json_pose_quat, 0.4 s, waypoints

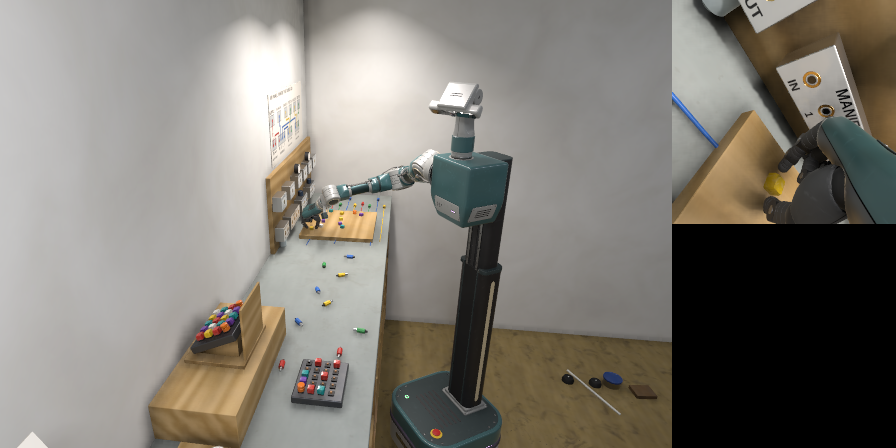R 358 -648 37, -22 -36 -91, 86 -51 0, 16, tips 15 25 124, 15 69 126, 7 43 71, -10 41 62, -22 40 56. Base. Camera 1033 1190 866, -37 -85 -39, -92 40 0
{"arm": {"position": [0.358, -0.648, 0.037], "rotation": [0.107, 0.847, 0.485, -0.189], "gripper": 0.016, "thumb": [0.015, 0.025, 0.124], "index": [0.015, 0.069, 0.126], "middle": [0.007, 0.043, 0.071], "ring": [-0.010, 0.041, 0.062], "little": [-0.022, 0.040, 0.056]}, "base": [0.000, 0.000, 0.000]}

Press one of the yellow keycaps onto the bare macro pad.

{"arm": {"position": [0.358, -0.648, 0.038], "rotation": [0.081, 0.856, 0.489, -0.145], "middle": [0.007, 0.043, 0.073], "ring": [-0.010, 0.041, 0.065], "little": [-0.022, 0.040, 0.058]}}
